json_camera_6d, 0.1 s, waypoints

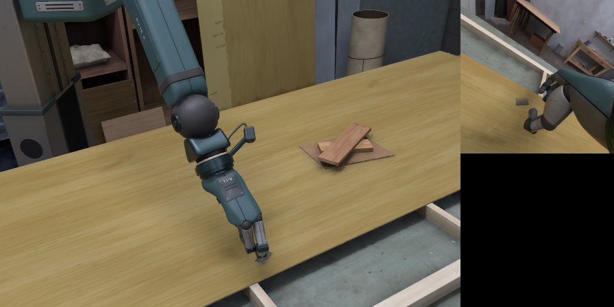R 37 156 786, 20 83 53, 36 44 -82, 25, tips 16 19 107, 16 75 108, 6 43 75. Camera 602, -4 -86 -51
{"arm": {"position": [0.037, 0.156, 0.786], "rotation": [0.913, -0.350, 0.207, 0.356, 0.441, -0.824], "gripper": 0.025, "thumb": [0.016, 0.019, 0.107], "index": [0.016, 0.075, 0.108], "middle": [0.006, 0.043, 0.075]}}

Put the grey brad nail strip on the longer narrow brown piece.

{"arm": {"position": [0.044, 0.161, 0.790], "rotation": [0.915, -0.355, 0.189, 0.343, 0.442, -0.829], "gripper": 0.025, "thumb": [0.016, 0.018, 0.106], "index": [0.016, 0.075, 0.107], "middle": [0.006, 0.043, 0.074]}}
